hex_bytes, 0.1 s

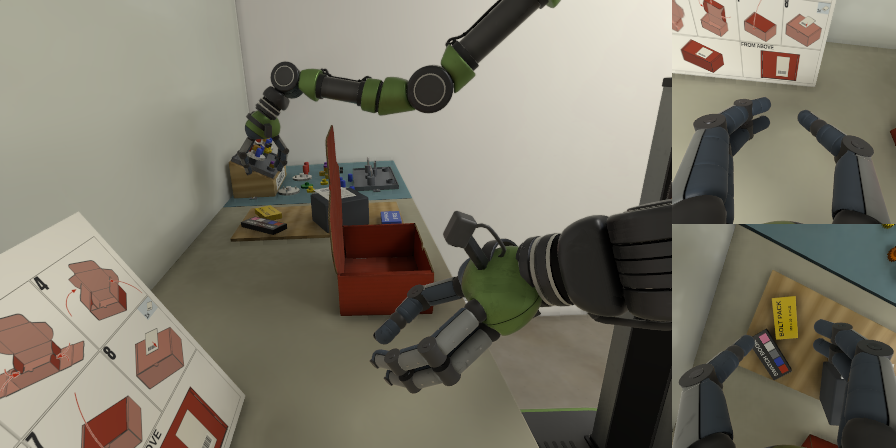R -209 243 1113, -13 96 24, 87 0 49, 66, tips 0 -42 146, 12 41 147, -12 41 147. L 39 255 333, -84 53 2, 2 0 100, 30, tips 0 24 145, 12 -23 146, -12 -23 146. Base. Camera 399, -2 35 94, 100 6 0

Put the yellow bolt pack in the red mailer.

7DE80086B800800800798800800800800800800800800800800800800800800800C38800800800800800800800800800800800800
